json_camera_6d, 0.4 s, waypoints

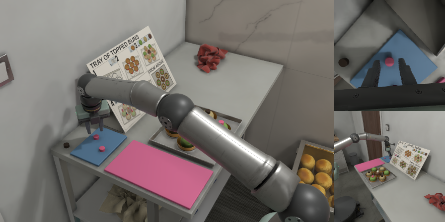R -267 66 1275, -7 67 74, 94 -20 28, 35. Base. Camera 863, 0 -81 -59
{"arm": {"position": [-0.267, 0.066, 1.275], "rotation": [-0.338, -0.710, 0.618, 0.938, -0.204, 0.279], "gripper": 0.035}, "base": [0.000, 0.000, 0.000]}

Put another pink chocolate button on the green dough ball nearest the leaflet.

{"arm": {"position": [-0.268, 0.091, 1.294], "rotation": [-0.339, -0.710, 0.617, 0.938, -0.203, 0.281], "gripper": 0.035}, "base": [0.000, 0.000, 0.000]}
